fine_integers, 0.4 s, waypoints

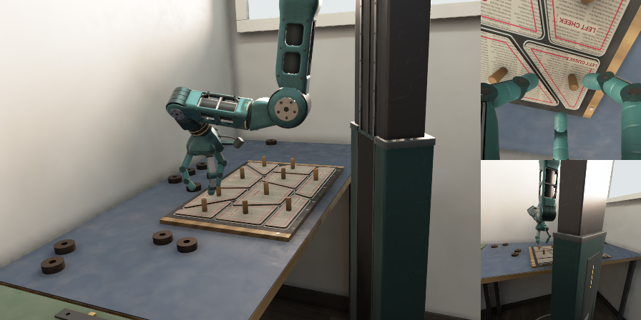R 317 -151 904, 4 -1 -100, 70 72 2, 63, tips 0 -40 152, 34 20 152, -34 20 152. Base. Camera 287 990 1287, -6 -96 -27, -100 8 -6
31689,-15111,90368,11710,28746,112,6255,0,-3994,15196,3409,1968,15199,-3413,1971,15239,0,0,0

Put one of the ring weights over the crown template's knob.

42628,-5929,90342,7595,30073,229,6265,0,-4004,15194,3398,2011,15192,-3401,2013,15233,-4,0,-1
